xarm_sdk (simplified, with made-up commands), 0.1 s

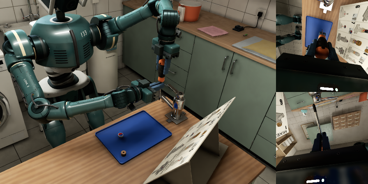R 498 216 256, 2 100 -6, -100 2 0, 5. L 498 216 334, 0 -2 -100, 100 -1 0, 32. Base. Camera 1101 -419 821, -63 53 -57, 62 78 5
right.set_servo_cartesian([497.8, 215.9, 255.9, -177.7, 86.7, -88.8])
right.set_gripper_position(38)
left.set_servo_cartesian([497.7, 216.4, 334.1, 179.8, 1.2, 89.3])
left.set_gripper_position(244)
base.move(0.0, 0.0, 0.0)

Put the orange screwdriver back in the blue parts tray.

right.set_servo_cartesian([497.5, 215.9, 256.0, -177.4, 86.7, -88.5])
right.set_gripper_position(0)
left.set_servo_cartesian([497.7, 216.3, 334.4, 179.8, 1.2, 89.2])
left.set_gripper_position(422)
